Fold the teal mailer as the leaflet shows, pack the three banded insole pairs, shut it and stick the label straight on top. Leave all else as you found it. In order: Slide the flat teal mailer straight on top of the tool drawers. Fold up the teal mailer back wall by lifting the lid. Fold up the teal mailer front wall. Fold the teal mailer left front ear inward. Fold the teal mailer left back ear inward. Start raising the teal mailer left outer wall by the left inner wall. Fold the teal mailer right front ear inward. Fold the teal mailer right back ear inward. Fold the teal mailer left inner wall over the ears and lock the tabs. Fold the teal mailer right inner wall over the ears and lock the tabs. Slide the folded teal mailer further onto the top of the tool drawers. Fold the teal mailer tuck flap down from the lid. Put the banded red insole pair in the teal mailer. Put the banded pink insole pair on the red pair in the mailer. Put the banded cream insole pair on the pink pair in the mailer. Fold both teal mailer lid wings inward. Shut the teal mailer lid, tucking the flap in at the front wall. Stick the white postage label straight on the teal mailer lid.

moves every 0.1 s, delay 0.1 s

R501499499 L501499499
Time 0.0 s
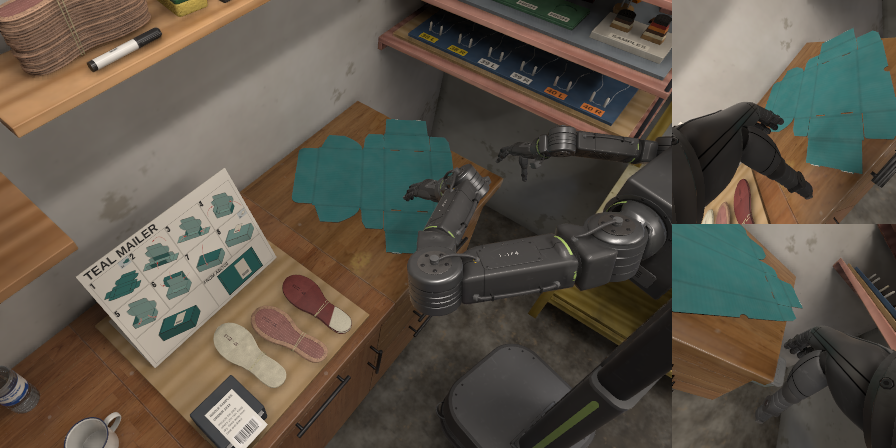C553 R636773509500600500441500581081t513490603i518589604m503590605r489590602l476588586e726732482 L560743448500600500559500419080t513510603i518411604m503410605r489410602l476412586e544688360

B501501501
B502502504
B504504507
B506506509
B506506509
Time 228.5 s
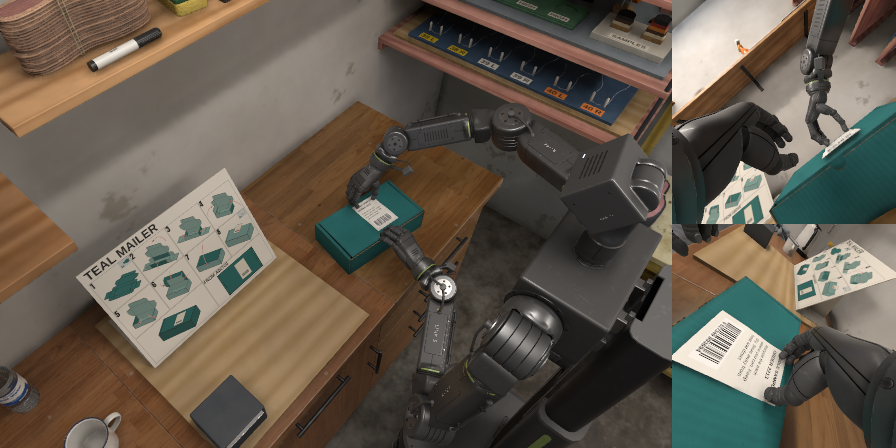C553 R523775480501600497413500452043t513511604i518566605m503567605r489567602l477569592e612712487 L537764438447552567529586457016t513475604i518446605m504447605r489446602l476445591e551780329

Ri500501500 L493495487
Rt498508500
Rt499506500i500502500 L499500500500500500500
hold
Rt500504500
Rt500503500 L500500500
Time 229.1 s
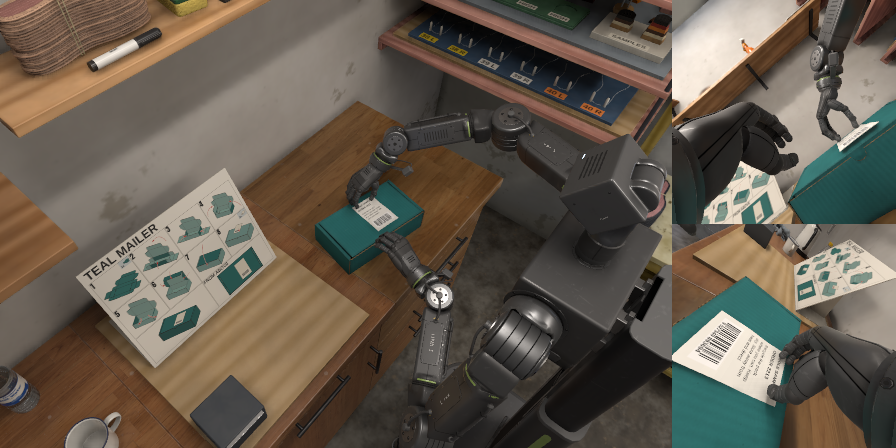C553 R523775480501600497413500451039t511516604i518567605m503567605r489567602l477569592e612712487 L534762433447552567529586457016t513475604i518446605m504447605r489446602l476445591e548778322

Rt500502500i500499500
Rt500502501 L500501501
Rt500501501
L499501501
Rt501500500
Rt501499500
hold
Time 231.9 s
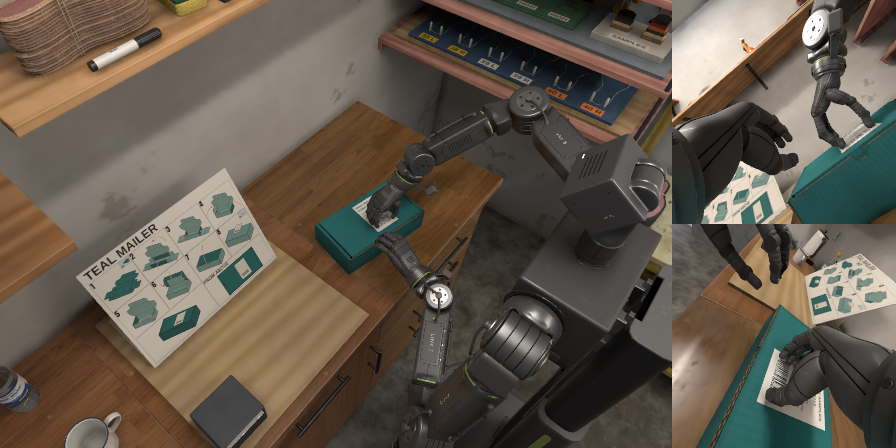C553 R536774462501600497413500451043t511511604i518567605m503566605r489567602l477569592e622702491 L534762433447551567529586457016t513475604i518446605m504447605r489446602l476445591e548777322

Rt503502500m500501500 L500500501
hold
R502504500i500499500
R503491500t504502501
R511480503m500500501
R525471509
R540470514t499500500e542484510
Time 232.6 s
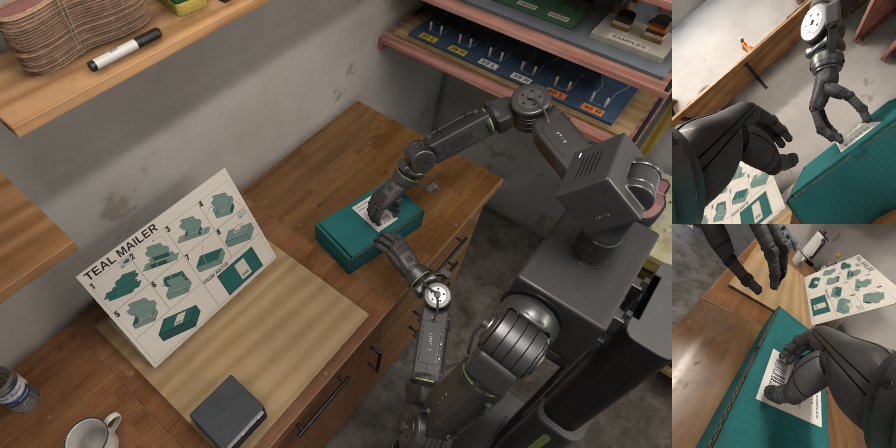C553 R538771463501600497413499451042t515513605i518566605m503567605r489567602l477569592e624701491 L533763434447552567529585457016t513475604i518446605m504447605r489446602l476445591e548778322

R549474517t498499500
R552479519
R552481520
R548483518
R543484516
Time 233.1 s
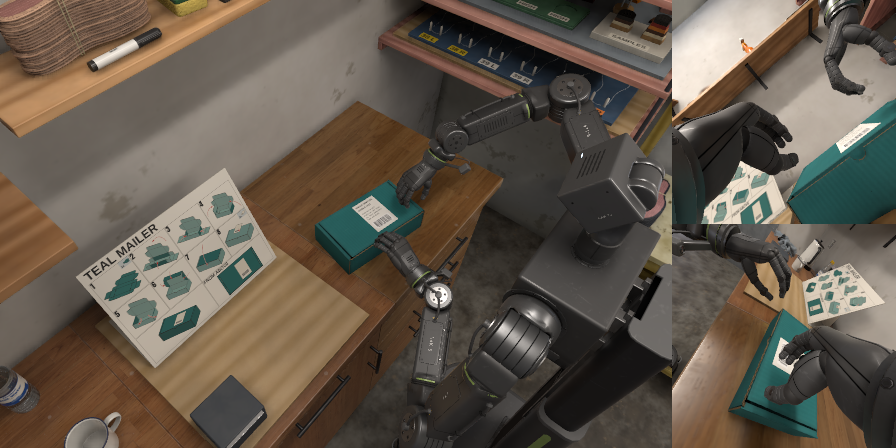C553 R559761470500600497413498452042t513512605i518566605m503567606r489567602l477569592e646696495 L534762434447552567529586457016t513475604i518446605m504447605r489446602l476445591e548778322

R532489511e533500498
R518493506
hold
R501499500
hold
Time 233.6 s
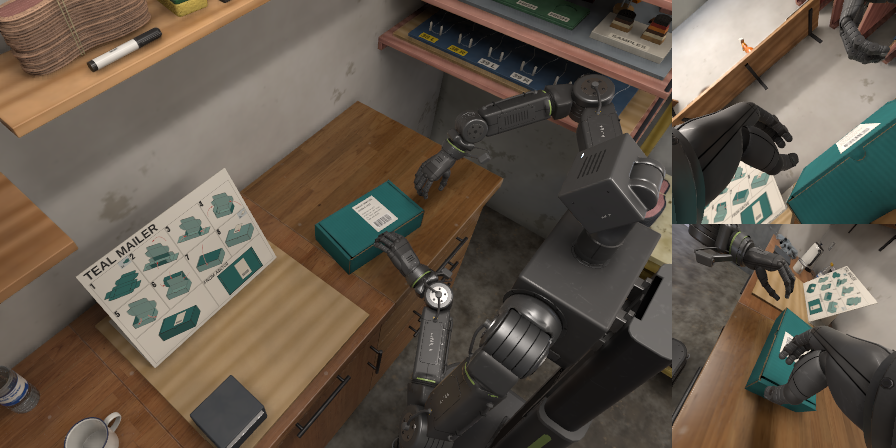C553 R569757474501600496413499451042t513512605i518566605m503567606r489567602l477569592e659697494 L534762434447552567529586457016t513475604i518446605m504447605r489446602l476445591e548778322

hold
hold
hold
hold
hold
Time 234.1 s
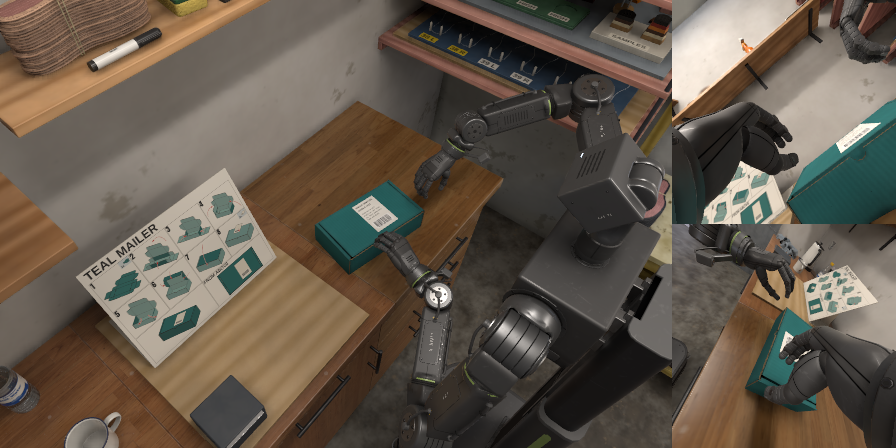C553 R569757474501600496413499451042t513512605i518566605m503567606r489567602l477569592e659697494 L534762434447552567529586457016t513475604i518446605m504447605r489446602l476445591e548778322

hold
hold
hold
hold
hold
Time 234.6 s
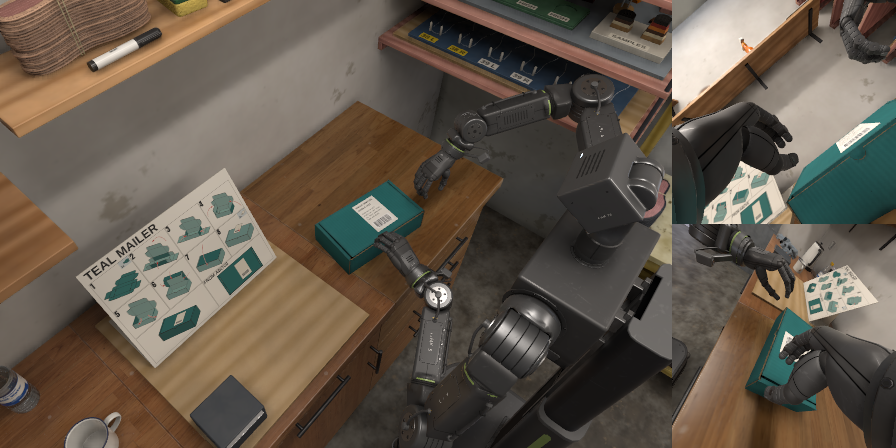C553 R569758474501600496413499451042t513512605i518566605m503567606r489567602l477569592e659697494 L534762434447552567529586457016t513475604i518446605m504447605r489446602l476445591e548778322

done
